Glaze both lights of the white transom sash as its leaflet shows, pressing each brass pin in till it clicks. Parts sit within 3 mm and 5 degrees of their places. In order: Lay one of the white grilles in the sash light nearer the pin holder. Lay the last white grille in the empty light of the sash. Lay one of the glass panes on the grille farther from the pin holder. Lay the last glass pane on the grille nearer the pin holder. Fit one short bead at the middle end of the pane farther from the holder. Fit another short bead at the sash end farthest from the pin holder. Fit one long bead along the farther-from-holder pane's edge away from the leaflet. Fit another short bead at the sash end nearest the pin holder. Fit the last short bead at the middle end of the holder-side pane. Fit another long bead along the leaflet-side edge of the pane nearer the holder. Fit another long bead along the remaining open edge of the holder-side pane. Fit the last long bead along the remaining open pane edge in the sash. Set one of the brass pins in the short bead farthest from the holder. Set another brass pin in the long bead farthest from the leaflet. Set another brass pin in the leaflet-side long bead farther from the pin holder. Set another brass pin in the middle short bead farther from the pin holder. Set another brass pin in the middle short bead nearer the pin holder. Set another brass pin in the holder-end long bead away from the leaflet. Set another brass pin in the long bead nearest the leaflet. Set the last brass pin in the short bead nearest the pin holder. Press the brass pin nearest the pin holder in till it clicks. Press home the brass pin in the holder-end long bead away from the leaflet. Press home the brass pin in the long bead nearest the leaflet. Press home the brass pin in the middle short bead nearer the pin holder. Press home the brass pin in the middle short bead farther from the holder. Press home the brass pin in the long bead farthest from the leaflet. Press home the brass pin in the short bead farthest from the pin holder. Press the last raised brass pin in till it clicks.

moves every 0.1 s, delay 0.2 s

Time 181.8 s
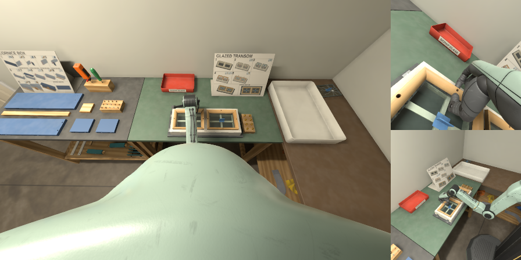C562 R490689389502600495504505600005t522538628i525570630m508554576r486551568e497658281 E500562

Rt500499500i500501500
hold
Rt500498500i500501500
Rt500498500i500502500
Rt500496500i500504500
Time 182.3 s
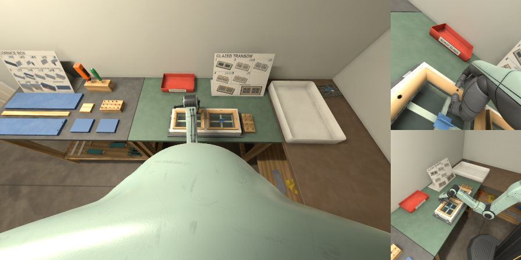C562 R490689389500600495504505600007t522537628i524571630m508554576r486551568e497658281 E500562

Ri499508500m500499504r500499503
Rt500499500i499508500m500500507r500497507
Ri498507500m500500507r500497508
Rm500500507r500499507
